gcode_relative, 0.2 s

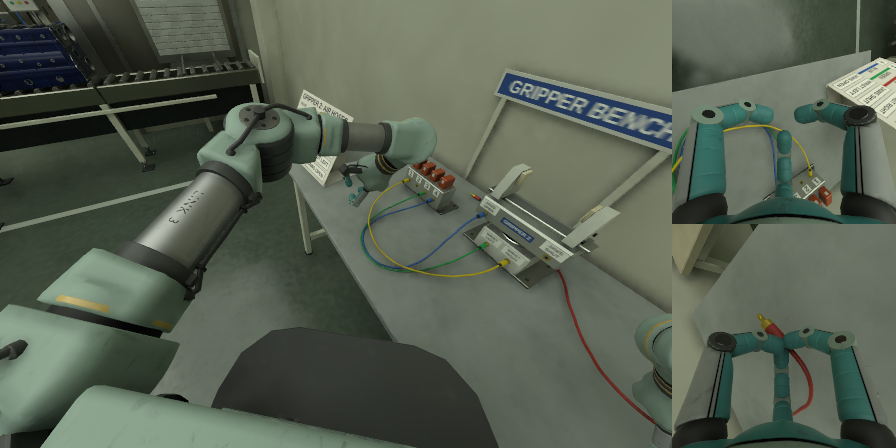R 187 -550 97, -26 -51 -82, 38 73 -57, 2, tips 0 -8 130, 9 2 134, -9 2 135. L 609 39 212, 31 48 -82, 44 69 57, 26, tips 0 21 133, 18 -11 132, -19 -10 132. Base. Camera 105 9 610, 68 11 -73, 15 -99 0

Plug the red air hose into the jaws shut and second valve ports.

T1 G91 G1 X0.0 Y0.0 Z0.0 A0.0 B0.0 C0.0 S0.0
T2 G91 G1 X-0.1 Y-0.3 Z0.1 A0.0 B0.0 C0.0 S26.4
M100 (base) -2.0 6.6 -6.3
